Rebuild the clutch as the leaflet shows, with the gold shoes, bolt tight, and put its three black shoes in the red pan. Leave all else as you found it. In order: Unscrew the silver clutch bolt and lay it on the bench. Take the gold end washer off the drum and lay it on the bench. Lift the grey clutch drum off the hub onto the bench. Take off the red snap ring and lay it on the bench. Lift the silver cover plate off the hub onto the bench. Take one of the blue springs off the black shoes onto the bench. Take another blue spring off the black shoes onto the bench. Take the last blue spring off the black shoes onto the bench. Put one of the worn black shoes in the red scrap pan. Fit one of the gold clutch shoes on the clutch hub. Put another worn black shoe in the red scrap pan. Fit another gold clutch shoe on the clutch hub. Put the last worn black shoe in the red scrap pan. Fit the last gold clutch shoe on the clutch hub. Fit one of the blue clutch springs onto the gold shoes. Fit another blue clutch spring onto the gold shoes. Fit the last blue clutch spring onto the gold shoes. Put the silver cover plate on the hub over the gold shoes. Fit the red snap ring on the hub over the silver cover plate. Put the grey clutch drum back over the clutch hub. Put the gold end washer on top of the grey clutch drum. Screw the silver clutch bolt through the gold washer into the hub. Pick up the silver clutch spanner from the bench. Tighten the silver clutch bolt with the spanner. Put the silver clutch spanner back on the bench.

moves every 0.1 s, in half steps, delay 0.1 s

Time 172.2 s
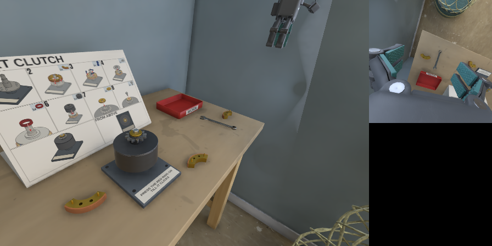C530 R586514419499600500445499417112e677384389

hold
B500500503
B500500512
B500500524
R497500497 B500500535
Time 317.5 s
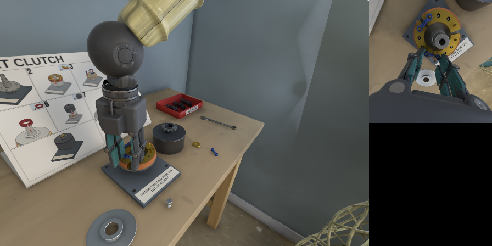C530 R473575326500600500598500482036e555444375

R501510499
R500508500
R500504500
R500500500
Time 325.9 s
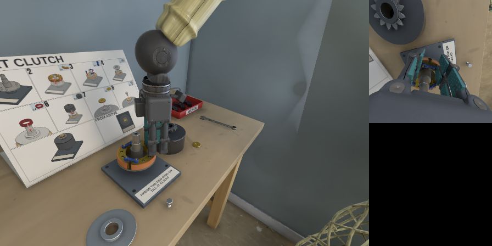C530 R487577344500600500535500406036e563429368

R501500499500500500509
hold
hold
hold
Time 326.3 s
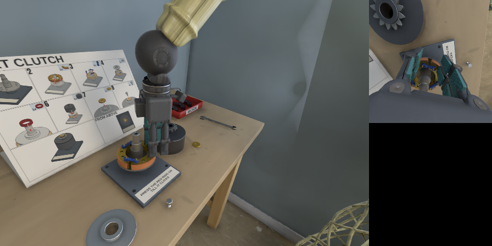C530 R487577344500600500535500406045e563429368

R500492500
R500478500
R500462497500500500507
R497448492
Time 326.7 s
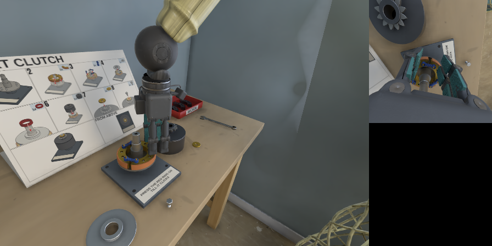C530 R487575344500600500535500406045e564428368

R495442482500502500500
R489440465500506500500
R482450443500508500500
R474476416500512500500
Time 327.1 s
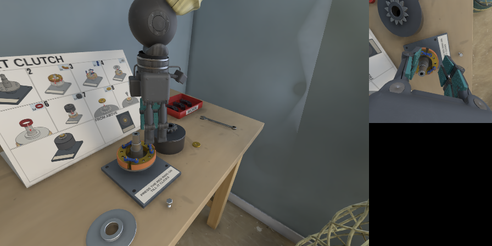C530 R485562338500600500532500405052e569422366

R468510402500514500500
R469544404500514500500
R471566408500514500500
R474574413500514500500
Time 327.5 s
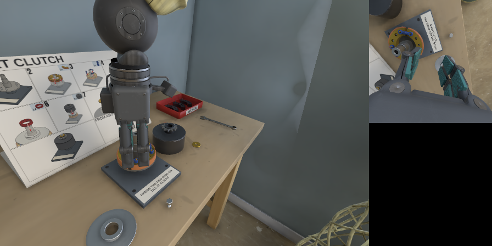C530 R478566318500600500522500403052e564426351

R474574419499512501500
R477566427500510503500
R481554441500510503500e475552456
R487538458e483538474
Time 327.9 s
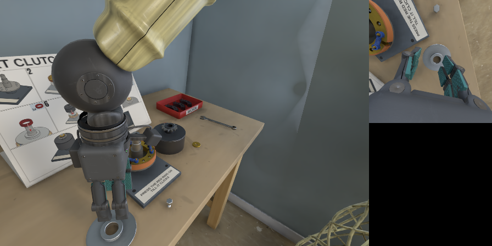C530 R473581301500600501514501401052e556440335

R492524476499504501500
R497510489
hold
hold
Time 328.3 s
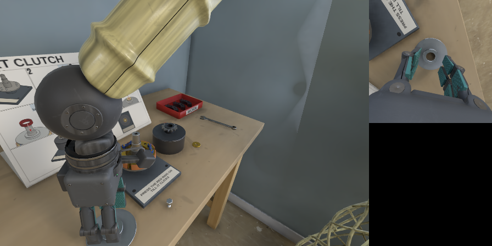C530 R471585297500600500511500401052e554446331

hold
hold
hold
R501500501
R500500503
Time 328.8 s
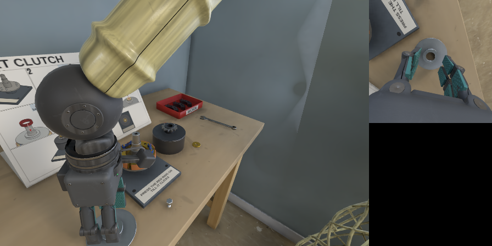C530 R471585297500600500511500401052e554446331

hold
hold
hold
R501510499
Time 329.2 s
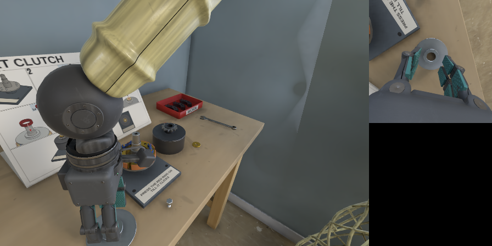C530 R471585297500600500511500401052e554446331

R501522499
R501528499
R501528499
R501522499
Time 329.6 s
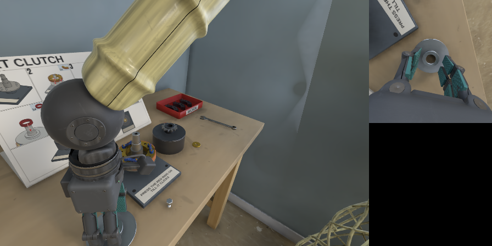C530 R471590297500600500511500401052e552449331

R500514500500500500482
R500506500
hold
hold
